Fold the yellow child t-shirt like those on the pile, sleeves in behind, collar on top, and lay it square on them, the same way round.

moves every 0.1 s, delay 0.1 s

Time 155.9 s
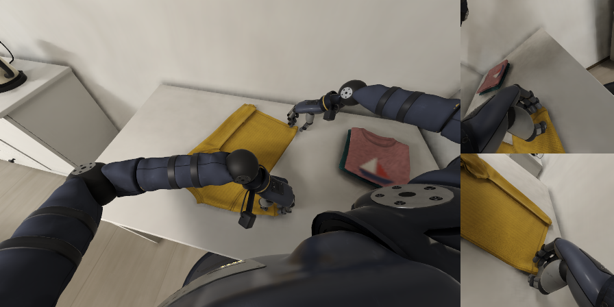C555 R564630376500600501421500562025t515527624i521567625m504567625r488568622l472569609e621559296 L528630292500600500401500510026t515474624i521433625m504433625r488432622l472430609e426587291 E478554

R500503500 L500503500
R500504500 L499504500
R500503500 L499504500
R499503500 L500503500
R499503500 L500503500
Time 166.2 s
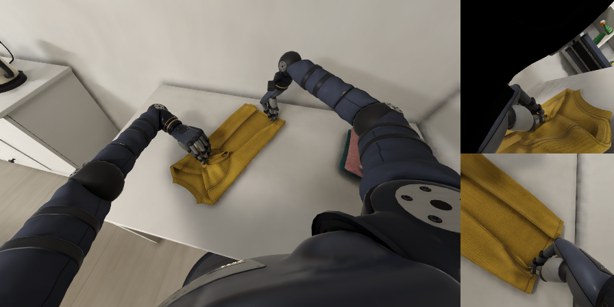C555 R543632391537588470431547555000t516543625i522552626m508552626r488547622l472549609e586578328 L473627333551577461438564545000t516460625i522447626m505452625r487453622l472451609e427587291 E478554

hold
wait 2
L500500500500500499500
R500500500
R498500502 L499500500
R495499503 L499500501
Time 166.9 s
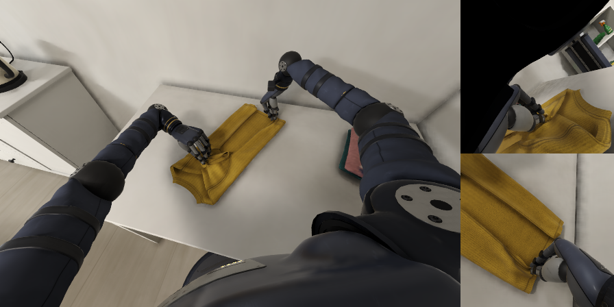C555 R543632391537588471431547555000t516543625i522552626m508552626r488547622l472549609e586578328 L473627333552576462438565545000t516460625i522447626m505452625r487453622l472451609e428587291 E478554

R493498505 L499500502
R491498506 L498499502
R491498507 L498499502
R491498507 L498499502501500500500e504492505
R492498506 Le504491504
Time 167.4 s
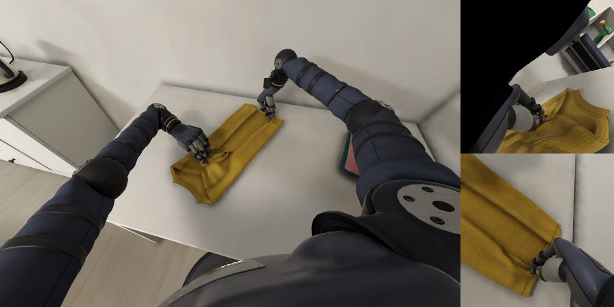C555 R540631394537588470431547555000t516543625i522552626m508552626r488547622l472549609e582578330 L473627334552576462438565545000t516460625i522447626m505452625r487453622l472451609e430585293 E478554

R493498505 L498500502e506492504
R495499503 Le505495504
L499499501
hold
hold
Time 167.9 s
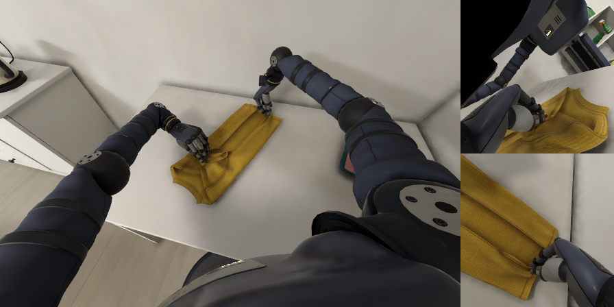C555 R537630396537588470431547555000t516543625i522552626m508552626r488547622l472549609e578578332 L472627335552577462438564545000t516460625i522447626m505452625r487453622l472451609e432582294 E478554

hold
hold
hold
Rt504535481i497480491m497489494r499503500l500503501 Lt504464480i497522489m499507495r500497500l499497500
Rt501512493i499496497m496500497r499511501l499510501 Lt501485493i499503498m499495499r500492500l498489501
Rt500489499i499512500m497512500r500516501l499516500 Lt499508499i499490499m500484501r499483500l499482501
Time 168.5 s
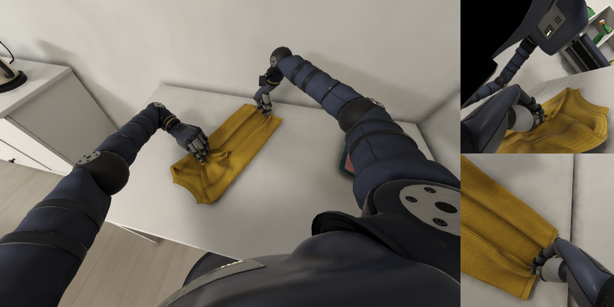C555 R537630397537588471431547555000t515543625i522552626m508553626r488548621l472550609e578578332 L472627335552577462438564545000t516460625i522447626m504453625r487452622l472451609e432582294 E478554

Rt500483499i499515499m498513499r500517501l500516499 Lt499515500i499485500m500481502r500486500l501484500
Rt501481500i499515499m499514500r500510499l501510499 Lt499519501i499486499m500485501r501491499
Rt500490501i500507500m499506500l501505500 Lt499510500i500494499m500494500r501494500l501495499
Rt500498500i500501500m500501500 Lt500502500r500496500
Li500501500
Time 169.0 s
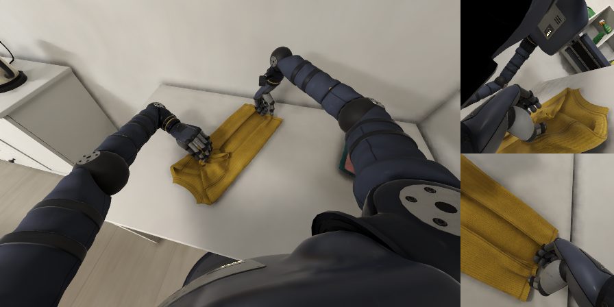C555 R537630397537588471431547555029t515525624i521569625m504569625r487567621l472569609e578578332 L472627335552577462438564545028t515475624i521432625m504432625r488434622l472431609e432582294 E478554

Rt500501500m500499500
Li500501500
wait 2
R499500501 L499500501501499501500
R497499502 L498500501501497502500
R495498502 L497499502501496502500
R494498502 L496498502502495502500
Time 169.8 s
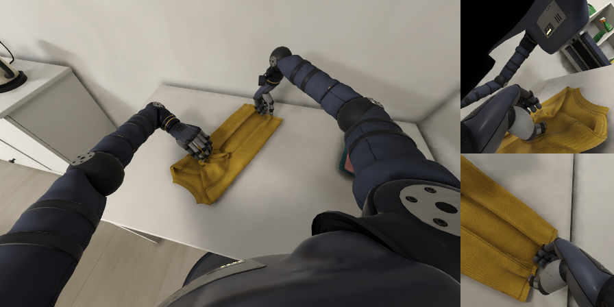C555 R536630397537588471431547555026t515526624i521568625m504567625r487567621l472570609e577578332 L471627335551578464436563545026t515474624i521433625m504432625r488432622l472430609e427582293 E478554

R496497502 L496498503502495503500
R496496502 L496497503502495504500
R496495502501502502500 L497496504503494504500
R496493502503503503500 L495496504503494504500
R496490502504504504500 L494494504503493505500
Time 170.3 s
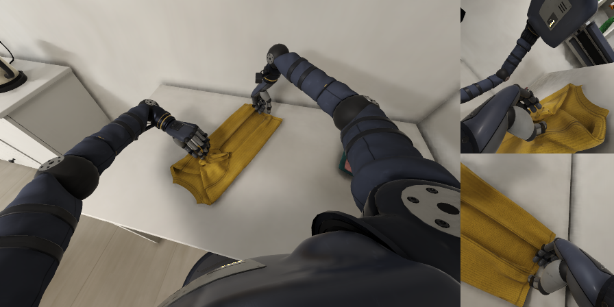C555 R533629398535589471431546556026t515526624i521568625m504567625r487568621l472570609e575577333 L469625337549582472428557541026t515474624i521433625m504432625r488432622l472430609e416581290 E478554

R497488501504505505500 L494491504503492506500
R498488500504505505500 L494488505503492507500
R498488500504504504500 L495487506503493507500
R500487500505506504500 L496487506503493507500
R501487499507509505500 L498486507503492508500
